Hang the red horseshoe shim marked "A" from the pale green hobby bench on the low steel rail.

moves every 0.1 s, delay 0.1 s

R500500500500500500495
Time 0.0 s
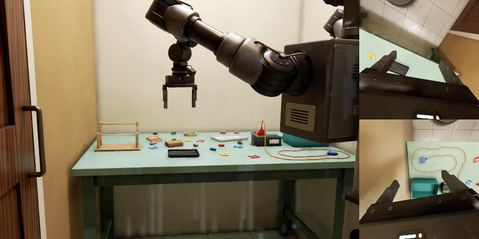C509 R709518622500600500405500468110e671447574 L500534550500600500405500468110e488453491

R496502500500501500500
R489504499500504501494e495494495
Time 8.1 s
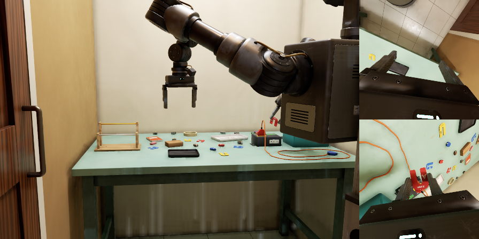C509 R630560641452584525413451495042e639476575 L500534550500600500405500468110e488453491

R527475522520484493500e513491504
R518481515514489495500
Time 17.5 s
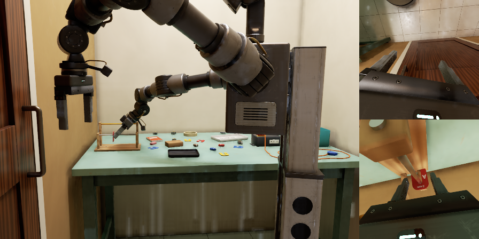C509 R411586654431572494509500400062e484514605 L431534443500600500479500402110e476453402

R501499499
R501494500
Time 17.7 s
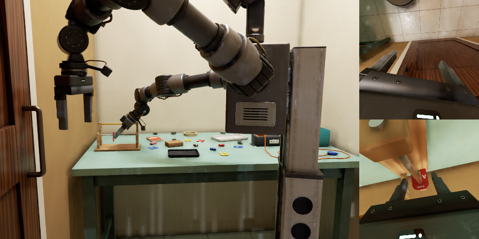C509 R411586654431572494509500400062e484514605 L431534443500600500479500402110e476453402

R500487500
R502475500
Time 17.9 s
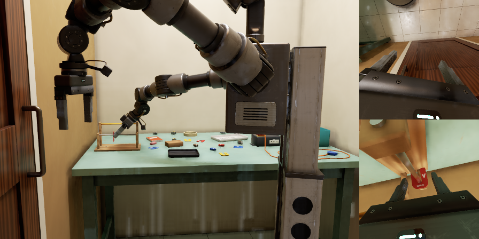C509 R411584654431572494509500400062e484514604 L431534443500600500479500402110e476453402

R504463500500500500540
R509456501500500500540
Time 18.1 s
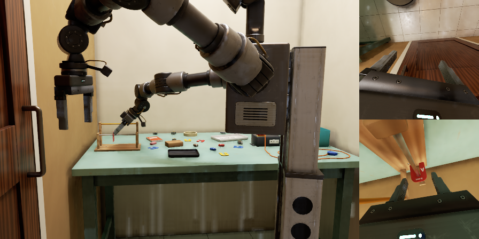C509 R411578654431572494509500400062e483511603 L431534444500600500479500402110e476453402

R514454501500500500540e496471495
R518460502500500500540
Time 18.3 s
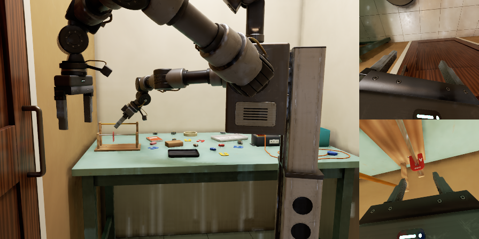C509 R413569654431572494508500400076e482506602 L431534443500600500479500402110e475453402

R521467502500500500527
R518478502
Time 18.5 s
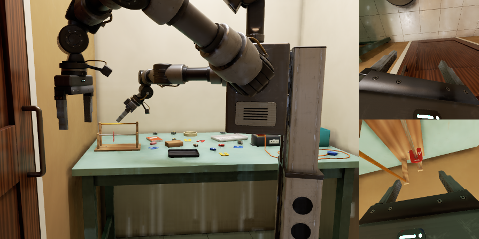C509 R417561654430572495508500400105e481500601 L431534443500600500479500402110e475452402

R512486502
R506494501
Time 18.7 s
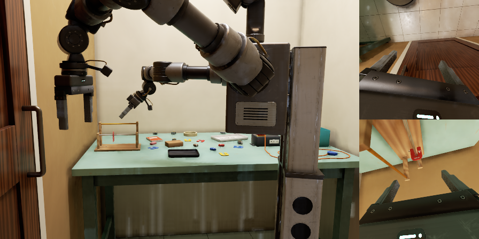C509 R421557654430572495508500400110e481498600 L431534443500600500479500402110e475453402

hold
hold
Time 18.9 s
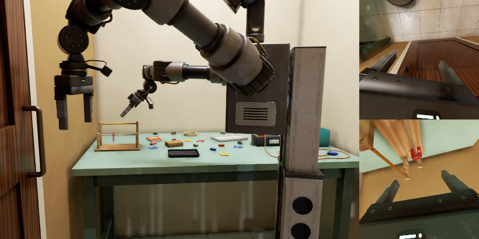C509 R422556654430572494508500400110e481497600 L431534443500600500479500402110e475453402

hold
R501500500
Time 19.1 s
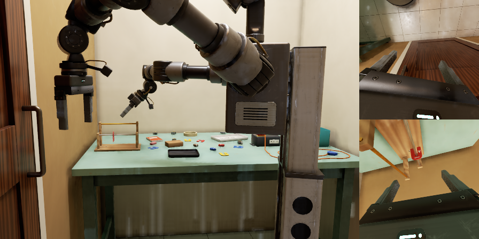C509 R422556654431572494508500400110e481497600 L431534443500600500479500402110e475453402

hold
hold
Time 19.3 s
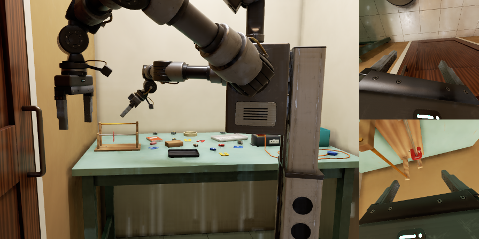C509 R422556654431572494508500400110e481497600 L431534443500600500479500402110e475453402

hold
hold
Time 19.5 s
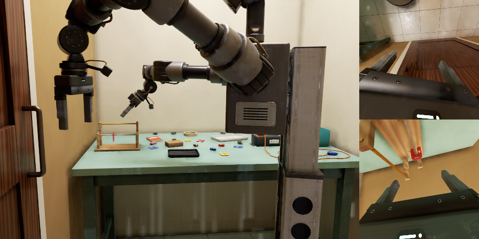C509 R422556654431572494508500400110e481497600 L431534443500600500479500402110e475453402

hold
hold
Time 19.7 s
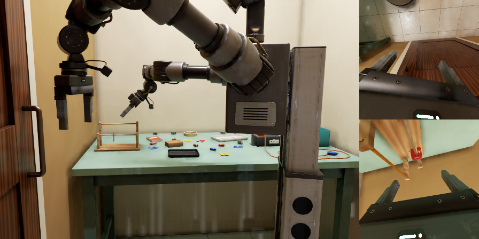C509 R422556654431572494508500400110e481497600 L431534443500600500479500402110e475453402

done
